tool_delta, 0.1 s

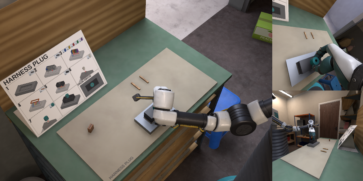R 102 1142 771, 1 100 0, 6 0 100, 27, tips 16 25 125, 24 67 126, 6 67 125, -11 42 56, -22 42 51. Base. Camera 1247, 1 80 60, 100 -1 0

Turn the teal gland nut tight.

R500501499499501444511t499495499i500507499m500506500r500500504l501499503 B500500500
